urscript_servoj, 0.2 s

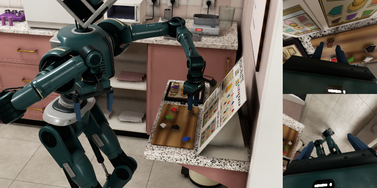R joints 128 89 -94 134 -64 114 -96, 255 -341 228, -1 0 -100, -55 -83 0, 110. L joints 98 34 -108 95 95 -76 43, 485 146 52, 1 1 -100, -28 -96 -1, 40. Torso joints 381. Base. Camera 837 -1337 896, -33 82 -46, 93 38 0
servoj([2.2401, 1.5612, -1.6439, 2.3442, -1.1190, 1.9830, -1.6772]) # right
rq_move(0) # right
servoj([1.7160, 0.5883, -1.8830, 1.6530, 1.6608, -1.3336, 0.7557]) # left
rq_move(163) # left
set_torso([0.381])
set_base([0.000, 0.000, 0.0000])

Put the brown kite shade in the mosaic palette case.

servoj([1.6963, 0.5836, -1.8871, 1.6422, 1.6546, -1.3239, 0.7506]) # left
